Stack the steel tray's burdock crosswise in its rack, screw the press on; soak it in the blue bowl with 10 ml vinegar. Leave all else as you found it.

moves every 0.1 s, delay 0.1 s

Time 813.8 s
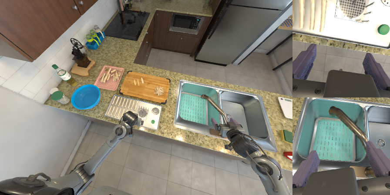C563 R617659297522564573597476492094e613616168 L478690300504598517597500474094e419650222 E515563

R477508498498509501500e462536502
R476507497497508502500e461532504
R475507496496507503500e460530505
R473506496496506504500e461526506
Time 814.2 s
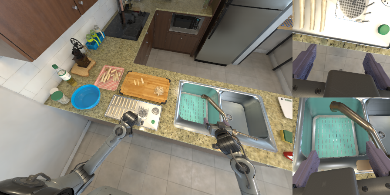C563 R607662296531566568595476480094e596632169 L478690300504598517597500474094e419650222 E515563

R473505496495505505500e462522508
R473504495494504506500e463519509
R472503495494503507500e464516509
R472502495495503507500e466513509
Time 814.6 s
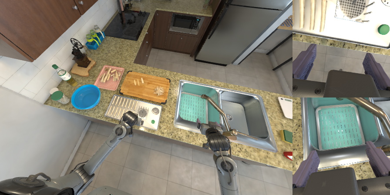C563 R595665294531573561595482474094e579643172 L478690301504598517597500474094e419650222 E515563

R473501496495502507500
R474500496495500507500
R477498496496500506500
R479499496496500506500
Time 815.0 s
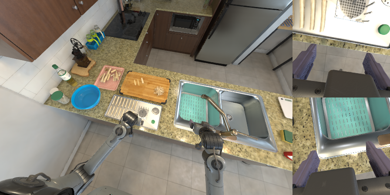C563 R582665292523581554596490473094e564648176 L478690300504598517597500474094e419650222 E515563

R481499497496499506500e479504507
R483499498497499505500e483503506
R487499498498500504500e488502504
R491498498499500503500e491501503
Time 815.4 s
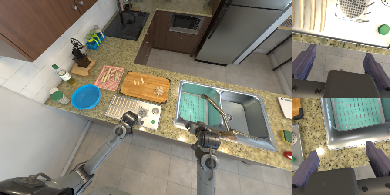C563 R574664290516585549597497474094e555650179 L478690301504598517597500474094e419650222 E515563

R494499499499499502500
R497500500
hold
hold
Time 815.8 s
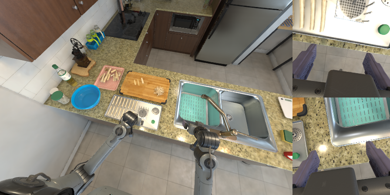C563 R571664290513587548597500475094e552650180 L478690300504598517597500474094e419650222 E515563

hold
L495509505498500500460
L491517509497500501460
L489521510496500501460
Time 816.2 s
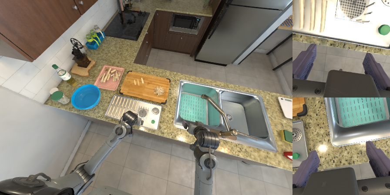C563 R571664290513587548597500475094e552650180 L477691301504599516597500474094e421650221 E515563

L489520511496500501460
L489520510496499501460
L489520510496500501460
L489520510496500501500
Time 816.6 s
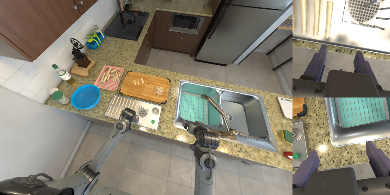C563 R571664290513587548597500474094e552650180 L472701306503600509597500475048e426651222 E515563

L489520511496500501500
L489520511496500501500
L489521510497500501500
L492525507498500501500
